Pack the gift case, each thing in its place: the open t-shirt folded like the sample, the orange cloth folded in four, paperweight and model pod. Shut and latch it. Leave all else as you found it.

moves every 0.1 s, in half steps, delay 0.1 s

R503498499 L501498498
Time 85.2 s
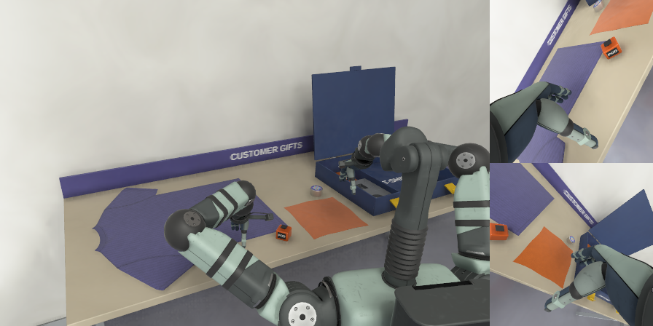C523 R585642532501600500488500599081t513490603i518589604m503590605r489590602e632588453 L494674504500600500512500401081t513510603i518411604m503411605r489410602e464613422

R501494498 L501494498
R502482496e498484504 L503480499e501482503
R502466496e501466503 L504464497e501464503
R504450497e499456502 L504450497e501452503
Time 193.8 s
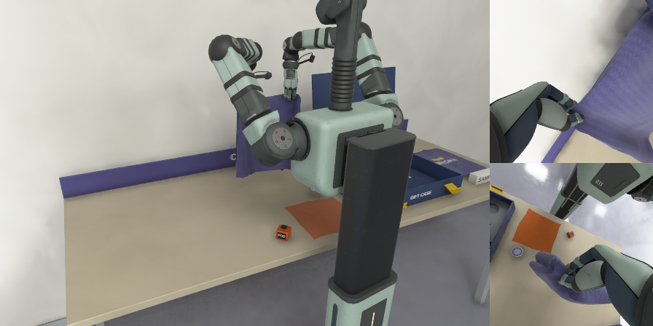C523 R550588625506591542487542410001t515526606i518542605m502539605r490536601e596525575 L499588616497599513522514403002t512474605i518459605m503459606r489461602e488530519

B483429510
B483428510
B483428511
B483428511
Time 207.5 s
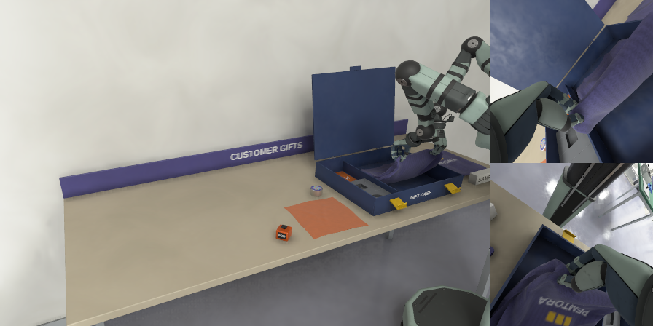C523 R719660649498594534507534406001t515527605i518542605m502539605r490536601e747545668 L670660630496599510541511409002t512474605i518459605m503459606r489461602e646558586

L503500499
hold
hold
L503498499
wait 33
R504504493498500499500 L504504493
R506510489496500500500 L506510488498502499500
R508518484496500500500 L508518484498504499500
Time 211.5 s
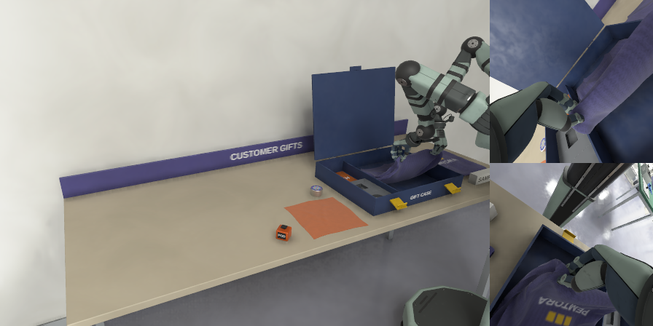C523 R719660648498594534507534406001t515527605i518542605m502539605r490536601e747545669 L670660630496599510541511409002t511474605i518459605m503459606r489461602e646558586

R510522481494500499500 L510522481498504499500
R509526478494500499500 L511526479500504500500
R508526480493500501500 L511526479500504500500
R510526481493500501500 L512528481498506499500
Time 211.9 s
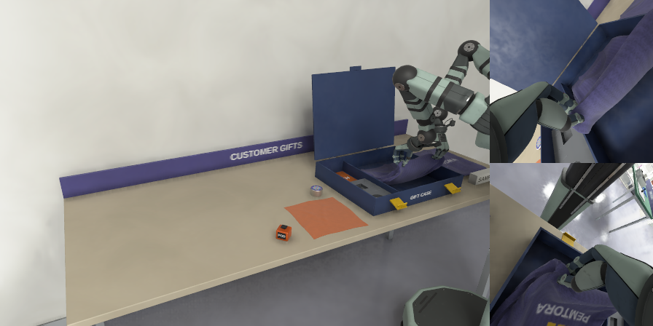C523 R721665645498595530507530405001t515527605i518542605m502539605r490536601e745550671 L672665627497600509538510408002t512474605i518459605m503459606r489461602e643563586

R510526481494500499500 L511526483498506499500
R509528482494500499500 L509528482
R508528484491500500500 L508528484500504500500
R507528486491500500500 L509530487498506499500
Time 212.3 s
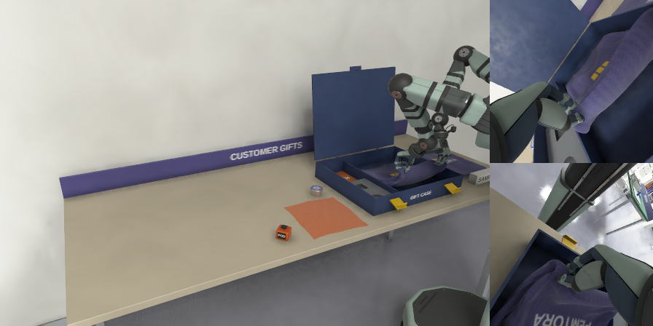C523 R722671641499597525507525404001t515527605i518542605m502539605r490536601e743556673 L673671623497600508535508407002t512474605i518459605m503459606r489461602e640570584

R509528487491500500500 L509528487498506499500
R506530488491500500500 L509530487498506499500
R506530488489500499500 L508530489498506499500
R507530490489500499500 L507530490498504499500
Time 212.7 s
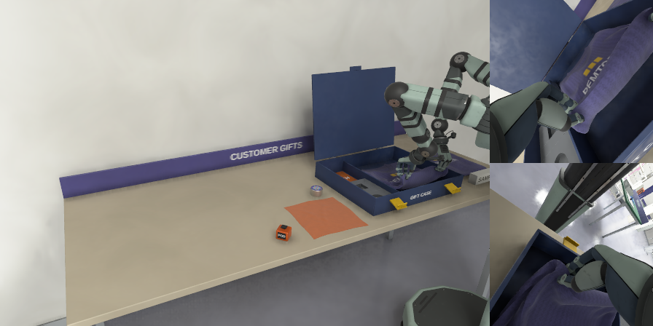C523 R723677638499598519507519402001t515527605i518542605m502539605r490536601e742563675 L675677620497600506531507405002t512474605i518459605m503459606r489461602e637577581

R507530490491500500500 L507530490498504499500
R506524492493500501500e504534513 L507526490498504499500
R505518494493500501500 L505518494
L505510496500502500500
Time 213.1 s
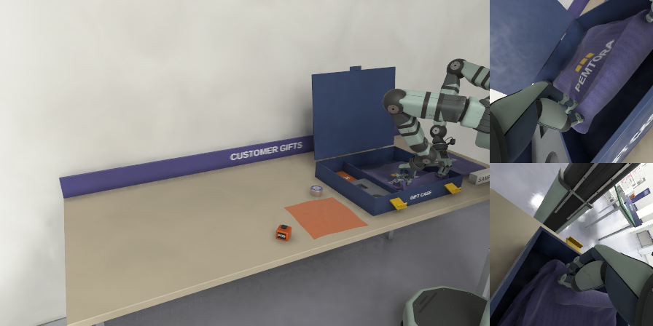C523 R724683636499599512507512401001t515527605i518542605m502539605r490536601e742570678 L676684618498600505529505404002t512474605i518459605m503459606r489461602e636583581

hold
hold
hold
R501500498
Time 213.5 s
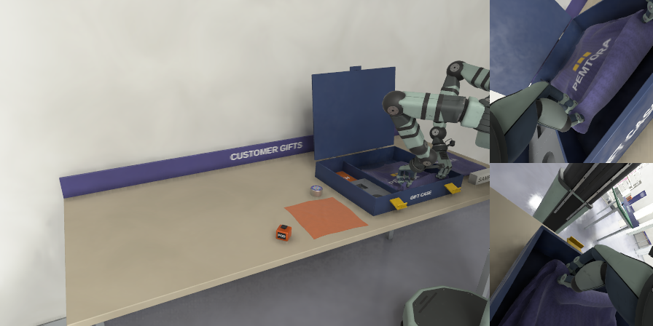C523 R725685636499599510507510401001t515527605i518542606m502539605r490536601e742572679 L676685618498600505528505404002t512474605i518459605m503459606r489461602e636584582

hold
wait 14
R503498495506500501500 L503498495503500499500
R505498491511500501500 L506498492507502499500
R505496487518500500500 L512498490511502501500e494536490
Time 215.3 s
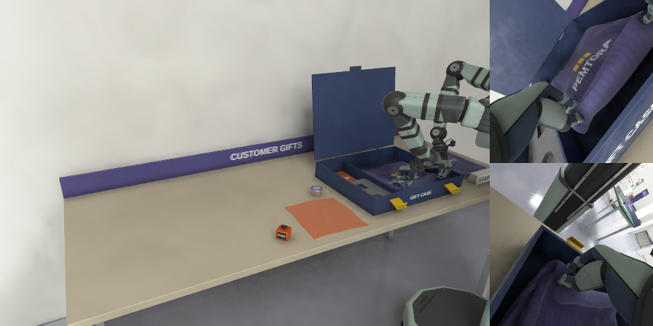C523 R725685636499599513507513401001t515527605i518542605m502539605r490536601e742572678 L676685618499600506528506404002t512474605i518459605m503459606r489461602e636584582

R504496484522500500500 L506494488514500503500e497550489
R506496485521498502500 L502494488512500502500e495554484
R504498488515500501500 L499494488510500503500
R503498495509500500500
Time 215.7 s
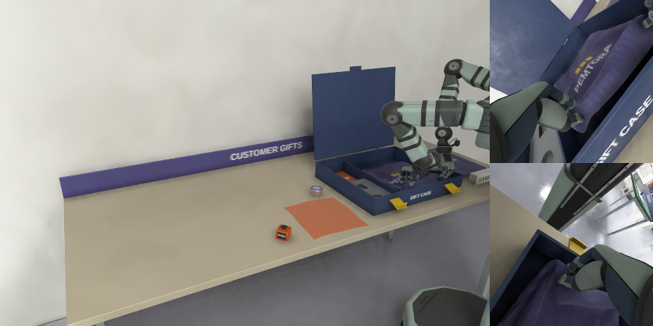C523 R725684634498596527508527404001t515527605i518542605m502539605r490536601e736569674 L677684616497599513527514405002t512474605i518459605m503459606r489461602e635593579

hold
L502498501502498501500
hold
hold
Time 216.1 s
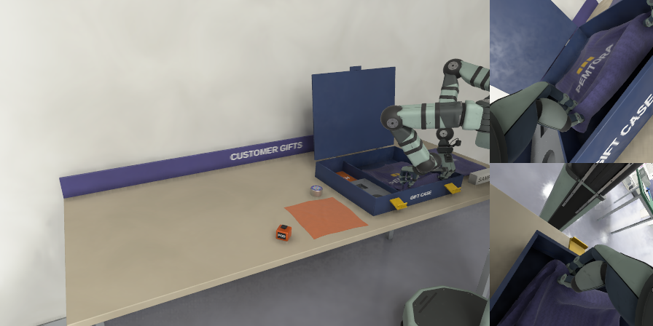C523 R725684633498596529508529405001t515527605i518542605m502539605r490536601e735569672 L676684615496599515528515405002t512474605i518459605m503459606r489461602e635597578

Rt502534484 L505500496
Rt501529488i498485493m502495497r500502500 Lt504472489i497515493m501508495r500498500
Rt499513495i500500499m501505499r499509501 Lt502487496i499501498m500496499r500494500
Rt498498499i500512500m501512500r498520503 Lt501502500i500488501m501490499r500486500
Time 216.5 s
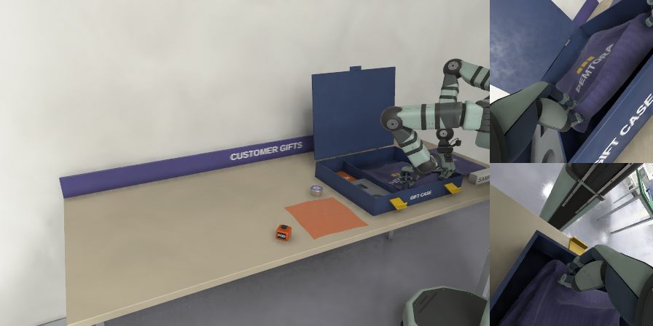C523 R725684633498596529508529405002t515527605i518542606m503540606r490538601e735569672 L677684615496599515528515405003t512474605i519459605m502458606r489460602e635598578

Rt497493499i499515500m501514500r499520502 Lt501506500i500484500m501488500r500486500
R504500497i499514499m500514500r500513500 L504498497t501508500i499485499m501488499r501489500
Rt498493499i499508499m501513500r501505499 Li499491499m501490499r500492500
Rt500498500m500515501 Lt500502500i499497500m500495500r500496500
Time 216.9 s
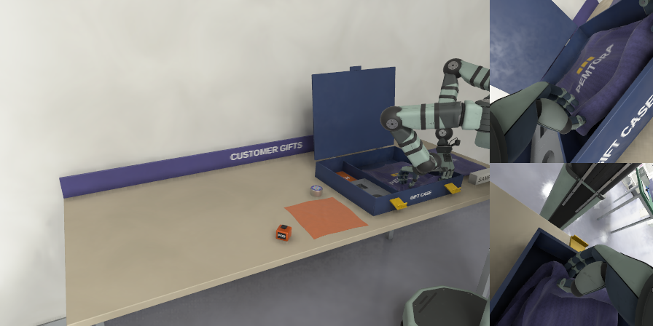C523 R725684635498596529507529405018t512521604i517556605m503548603r489557603e735568673 L677684616496599515528515405022t513479604i518443605m503445605r490445602e635598578

Rm501518501 Li500501500m500499500
Ri501502501m500519502 Lt500499500
Rt500501500m500519502 Li500501500
Ri501499500m500519502
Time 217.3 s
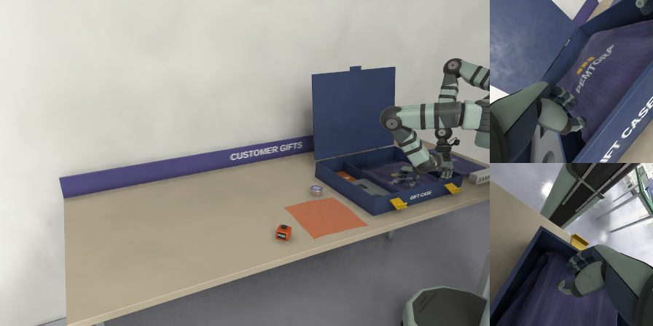C523 R725684636498596529506529404024t513520604i517559605m504553603r489558602e736568673 L677684616496599515528515405025t513479604i518442605m504442605r489442602e635598578

R507498481i500498500m500517502
R507496483m501515501
Rm501513501
hold
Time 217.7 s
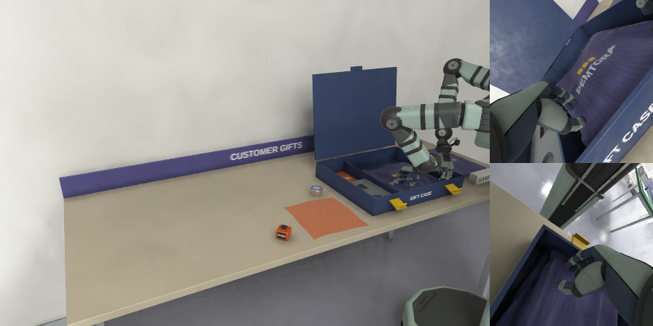C523 R725684635498596529506529405027t512521604i518558605m503562605r489558602e736568673 L677684616496599515528515405024t513479604i518442605m504442605r489442602e635598578

R506498489m501508501 L503498495
Rm501506501
Rm501503500
Rm501500500
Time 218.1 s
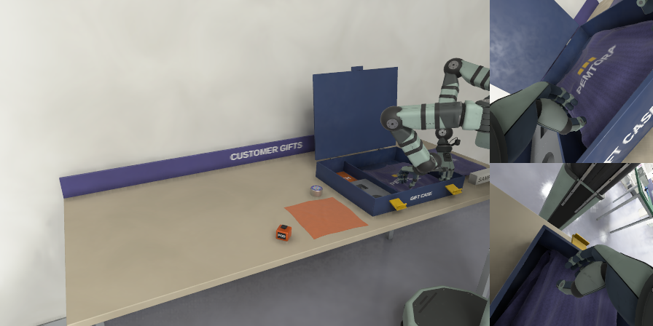C523 R725683634498596529507529404029t512521604i518558605m503567606r489558602e736568673 L677684616496599515528515405024t513479604i518442605m504442605r489442602e635598578

Rm501498500
Rm501497500
Rm501496500
Rm501496500 L505498496
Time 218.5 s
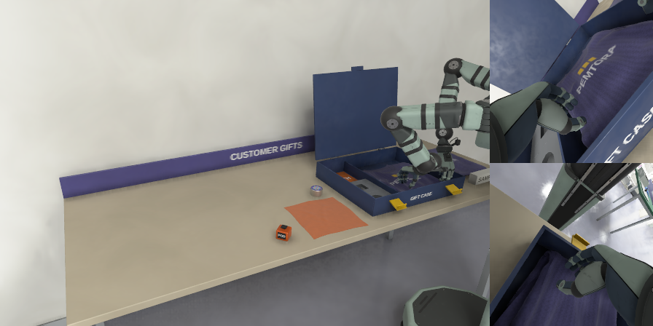C523 R725683634498596529507529404027t512521604i518558605m504563606r489558602e735568673 L676684615496599515528515405024t513479604i518442605m504442605r489442602e635598578

Rm500496499
Rm500497499
Rm500497499
Rm500498500
hold
R503498499 L505496496
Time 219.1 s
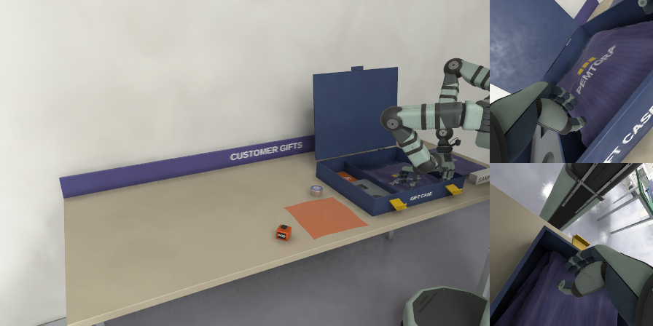C523 R725684634498596529507529405025t512521604i518558605m504558605r489558602e735568672 L677684615496599515528515405024t513479604i518442605m504442605r489442602e635598578

R505490496m499500500 L506490492
R506480489 L509482487
R510472481 L513472480
R512468477500502500500 L513466475e487532455
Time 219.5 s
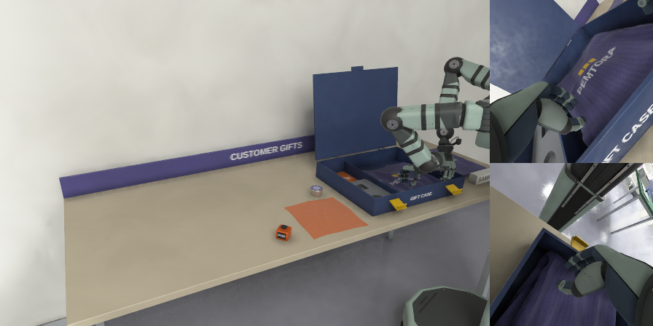C523 R726682633498596529507529405024t512521604i518558605m503557605r489558602e735567672 L677682614496599515528515405024t513479604i518442605m504442605r489442602e635598577

R510466481498506499500 L509464478e479520446
R506464489497512501500 L505464487497502501500e484490458
R506464497495518502500 L505466494496502500500e494450508
R507468504493520501500 L503478499e512430563
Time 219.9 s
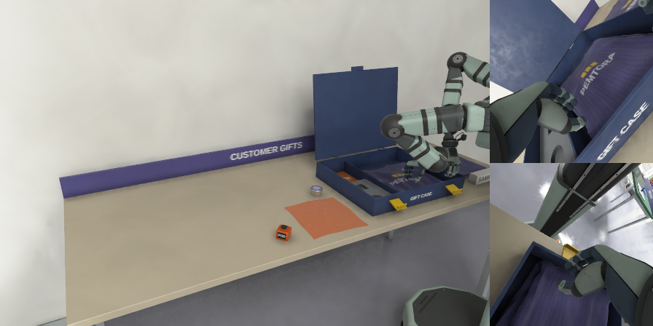C523 R727675629499596528503528404024t512521604i518558605m503557605r489558602e737561671 L679675610497599514527514405024t513479604i518442605m504442605r489442602e632602568

R506480505 Le518452561
R505494503497504501500
hold
hold
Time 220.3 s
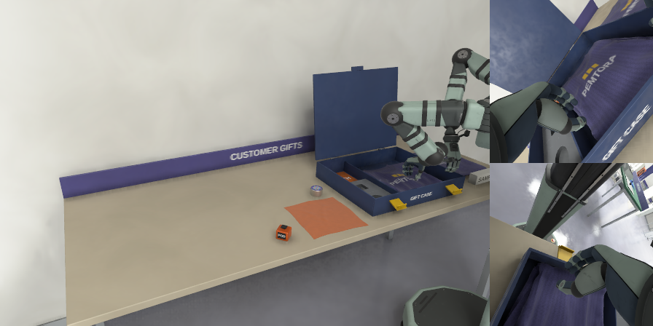C523 R728671630501597525494525403024t512521604i518558605m503557605r489558602e743558674 L679672611497599512527513405024t513479604i518442605m504442605r489442602e634593576

hold
hold
Le495496488
Le485506463
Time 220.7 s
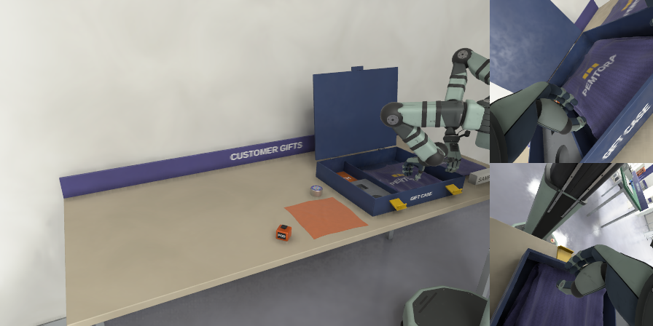C523 R728671630501597525494525403024t512521604i518558605m503557605r489558602e743558674 L678672610497599512527513405024t513479604i518442605m504442605r489442602e634593576

Le478512439
Le479518428
Le485520434
L505498496e490520434
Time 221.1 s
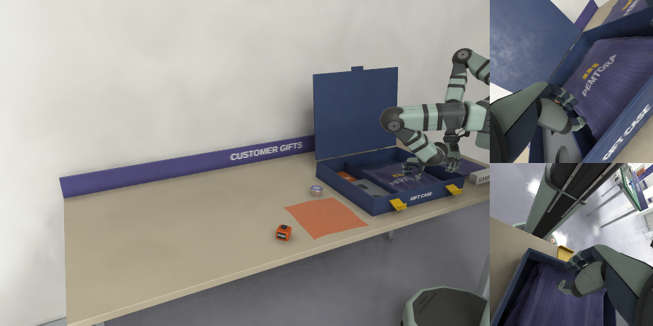C523 R728671630501597525494525403024t512521604i518558605m503557605r489558602e743558674 L678672611497599512527513405024t513479604i518442605m504442605r489442602e630596565

Rt500499500i500501500m500502500r500502500 Lt500502500i500499500m500499500r500498500e493520440
R501494503499506502500t500498500i500502500 L507494504i500498500m500498500
R499486506497514501500 L501490507498500499500
R499480511495520502500 L499484511496500498500
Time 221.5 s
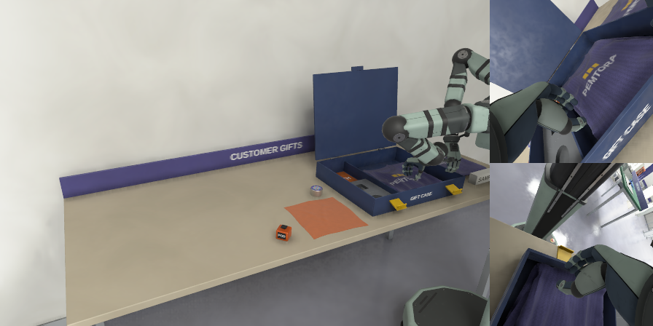C523 R728670630501597525493525403026t512520604i518558605m503558605r489559602e744558674 L678672611497599512527513405026t513480604i518441605m504441605r489441602e628599555

R500476513495522502500 L489482512494498499500e543334624
R501474516495524502500 L485480510494496499500e578340636
R498472517494530503500 L479474509495494502500e607354628
R495470518494534503500 L480470508495494502500e615378599
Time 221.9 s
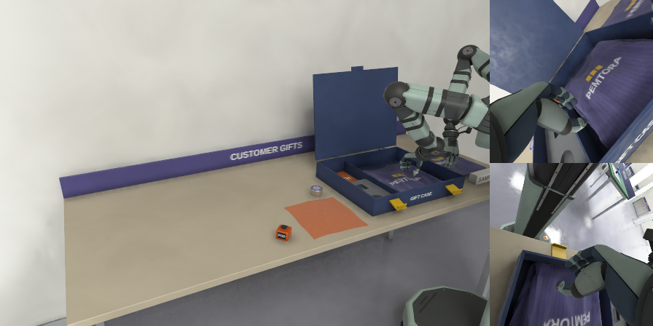C523 R727666633504598521478521405028t512519604i518560605m503559605r489560602e751554677 L677668615498599511528511405028t513481604i518440605m504440605r489440602e636570577

R493468519494536503500 L481468510496496500500e600404559
R493470519492534503500 L480472512496496500500e577430529
R492474520492534503500 L478476516496496500500
R490478524494536503500 L481480519496496500500
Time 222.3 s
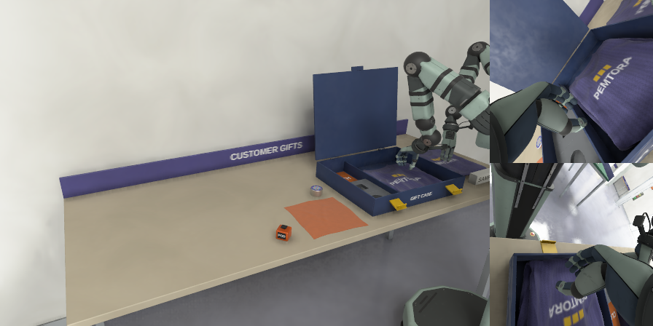C523 R726660637506599515454516413028t512519604i518560605m503559605r489560602e763551679 L673662618497600508530508405028t513481604i518440605m504440605r489440602e655550591

R487484525494536503500 L483484520496496498500
R489488526494536503500 L483488520496496498500
R490494524495536502500 L483492520498496499500
R488498523497536501500 L484496518498494499500
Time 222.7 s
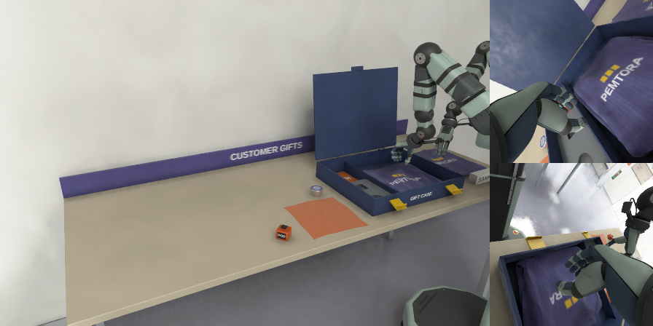C523 R724656642506599508433510427028t512519604i518560605m503559605r489560602e773551681 L669659622498600505533505406028t513481604i518440605m504440605r489440602e662543591

R487498525499536502500 L484498518500494500500
R484498526501536503500 L484498518500494500500
R484500526501536503500 L484498518500494500500
R483500525501536503500 L484500518498492499500
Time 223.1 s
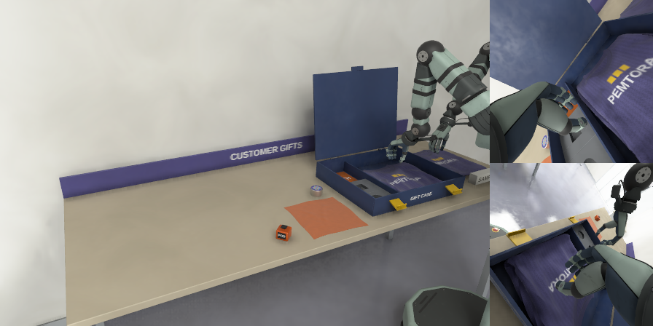C523 R721656647507600505416508447028t512519604i518560605m503559605r489560602e777552682 L665658626498600504536505407028t513481604i518440605m504440605r489440602e665542592

R480500526501536503500 L483500520498492499500
R479500527501536503500 L483500520500494500500
R478500529499536502500 L484500518500494500500
R476500528499536502500e489506503 L484500518500494500500
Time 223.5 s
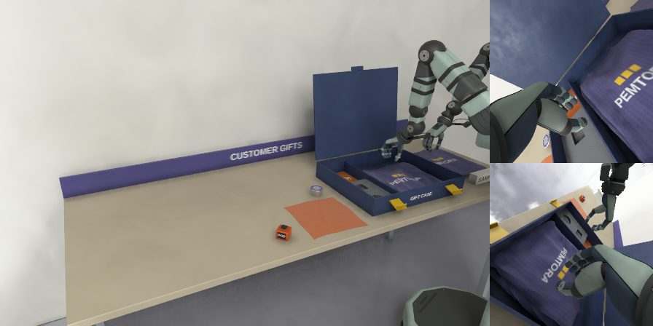C523 R717656653506600503405507471028t512519604i518560605m503559605r489560602e777553682 L661658631499600503541503409028t513481604i518440605m504440605r489440602e667542594

R474500527501534503500e483506502 L484498518500494500500
R474502529501534503500e478502500 L484500518498492499500
R471502530501536503500e471500496 L484502518498492499500
R471502530502536501500e466500496 L484500518500494500500
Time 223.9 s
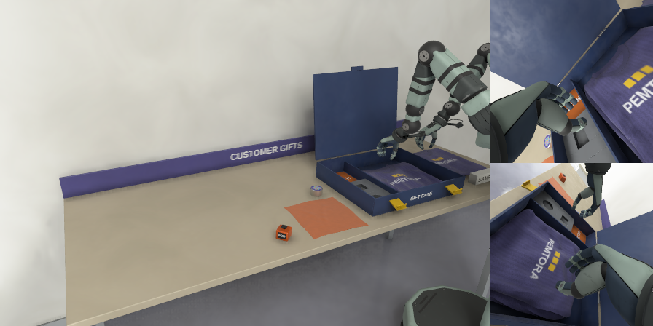C523 R711656660505600502400505496028t512519604i518560605m503559605r489560602e774553682 L658659635499600502545503411028t513481604i518440605m504440605r489440602e667543595

R470504532502536501500e462502496 L484500518500494500500
R468504531499536502500e459500492 L484502518500494500500
R467504532499536502500e455500490 L484502518500492500500
R466506534501536503500 L484502518497492501500
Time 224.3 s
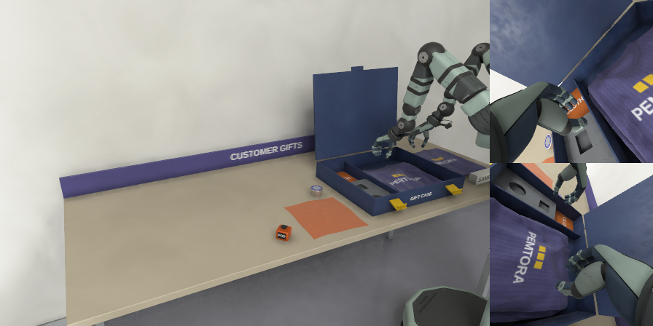C523 R705657667504600501403504522028t512519604i518560605m503559605r489560602e767553681 L654659640499600502550502413028t513481604i518440605m504440605r489440602e668544596

R465508533501536503500 L485502519498494499500
R464508535501536503500 L485504519500494500500
R462508534502536501500 L484504518500492500500
R461508536502536501500 L484504518500492500500
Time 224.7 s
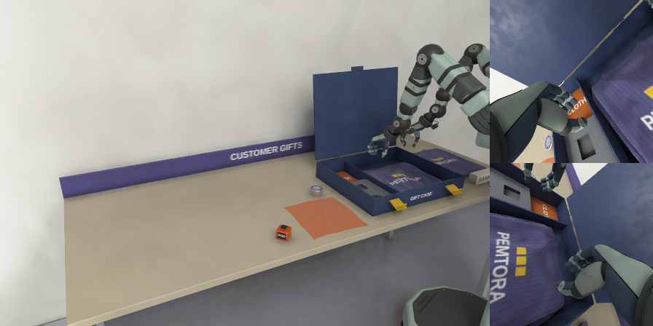C523 R697659674502600500412502547028t512519604i518560605m503559605r489560602e757554679 L651660644500600501554501416028t513481604i518440605m504440605r489440602e668546598

R461510536499536502500 L484506518500494500500
R461510536499536502500 L485506519500494500500
R468510531501528503500 L489504517
R477506522502520501500 L492502511500496500500
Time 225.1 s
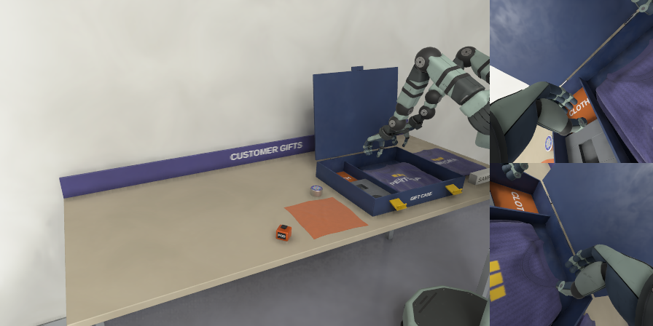C523 R688661682501600499427501568028t512519604i518560605m503559605r489560602e747557676 L647662649500600500558500419028t513481604i518440605m504440605r489440602e668549600

R490502511502512501500
hold
hold
hold
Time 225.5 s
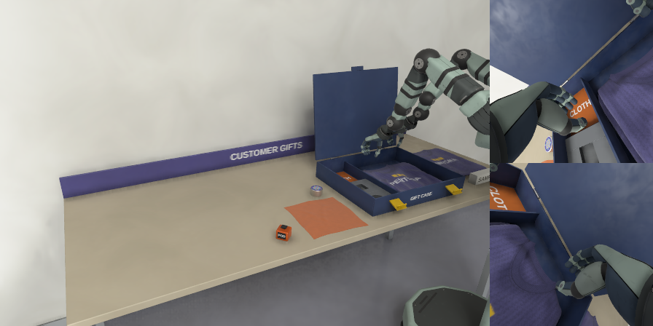C523 R685662686500600500434500575028t512519604i518560605m503559605r489560602e743559674 L646662650500600500559500420028t513481604i518440605m504440605r489440602e668550601

hold
hold
L498500499
L498500499
hold
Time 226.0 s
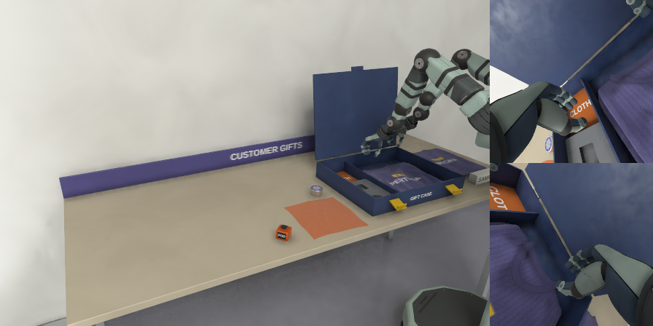C523 R685662686500600500434500575028t512519604i518560605m503559605r489560602e743559674 L646662650500600500559500420028t513481604i518440605m504440605r489440602e668550601

hold
L501498498 B500501500
B499505498
B498512497
B497520495
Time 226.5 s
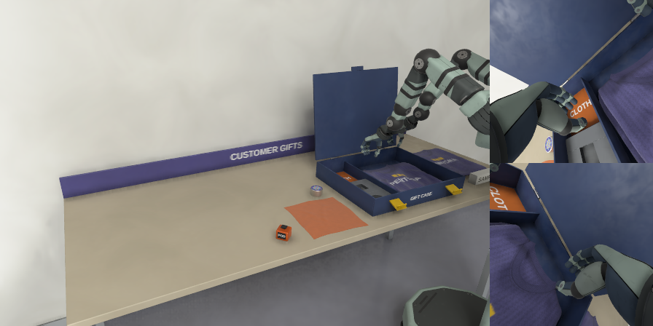C523 R685662685500600500434500575028t512519604i518560605m503559605r489560602e743559674 L646662650500600500559500419028t513481604i518440605m504440605r489440602e667550600

B497526493
B496533491
B495539490
B494544488
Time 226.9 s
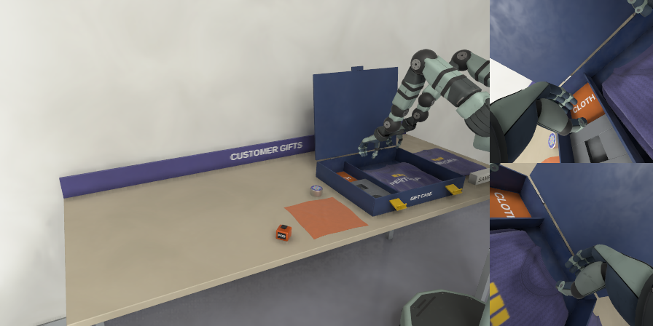C523 R681662679500600500436500577028t512519604i518560605m503559605r489560602e738559666 L640662644500600500558500418028t513481604i518440605m504440605r489440602e661550594

B494549487
B493554485
B493558484
B492562483
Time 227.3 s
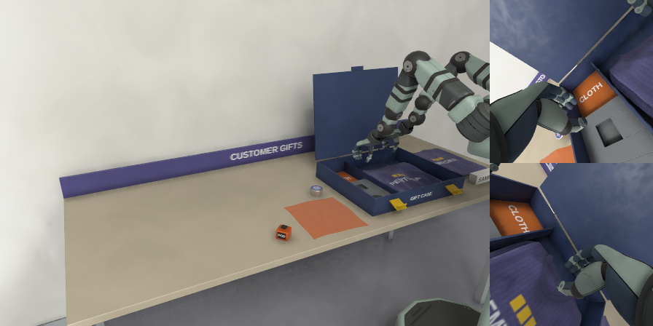C523 R672662666500600500439500579028t512519604i518560605m503559605r489560602e728559651 L630662634500600500555500416028t513481604i518440605m504440605r489440602e649550582

B492565483
B492568482
B492570481
B491572481
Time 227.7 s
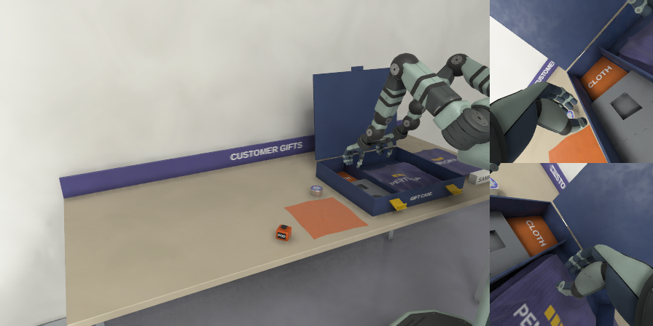C523 R658662650500600500443500582028t512519604i518560605m503559605r489560602e714559632 L615662619500600500550500414028t513481604i518440605m504440605r489440602e631550567

B491572481
B491572481
B491571481
B491571481
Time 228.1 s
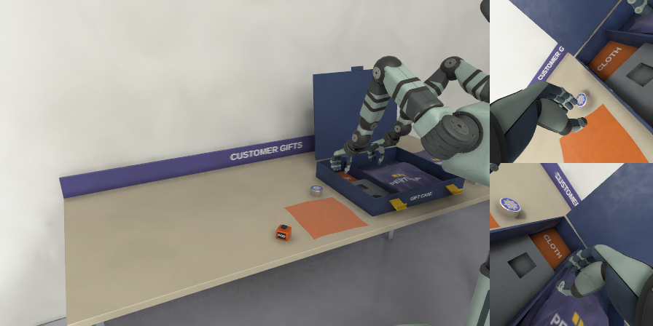C523 R643662632500600500447500585028t512519604i518560605m503559605r489560602e698559612 L598662604500600500545500411028t513481604i518440605m504440605r489440602e611550552

B492569481
B492566482
B493563483
B493559484
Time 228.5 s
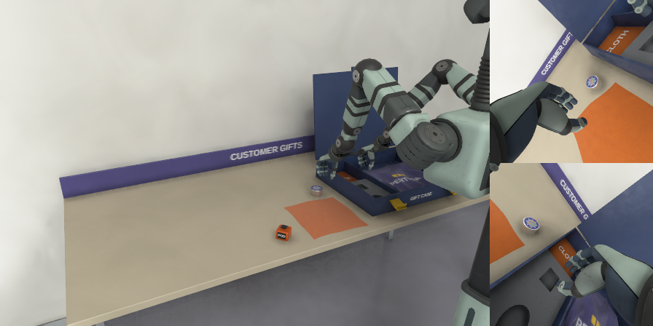C523 R627662616500600500452500588028t512519604i518560605m503559605r489560602e681559593 L580662591500600500540500408028t513481604i518440605m504440605r489440602e591550538

B493555485
B493551487
B494546488
B495540489
